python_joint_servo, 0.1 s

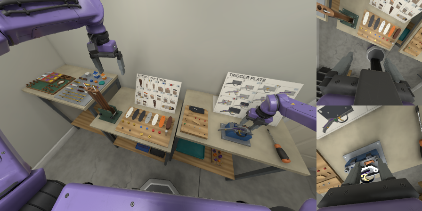R joints 130 67 27 85 86 78 9, 496 -498 960, 0 0 -100, -42 -91 0, 49. L joints 151 25 28 76 0 -106 52, 545 263 1257, 0 0 -100, 0 -100 0, 94. Torso joints 818. Base. Camera 127 7 1530, 64 6 -77, 9 -100 0
right.servo_j([2.262, 1.162, 0.470, 1.492, 1.501, 1.369, 0.161])
right.gripper.move(0.049)
left.servo_j([2.642, 0.430, 0.494, 1.329, -0.001, -1.842, 0.907])
left.gripper.move(0.094)
torso.move(0.818)
base.move(0.000, 0.000, 0.000)

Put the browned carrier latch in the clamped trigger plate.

right.servo_j([2.263, 1.162, 0.470, 1.491, 1.501, 1.372, 0.159])
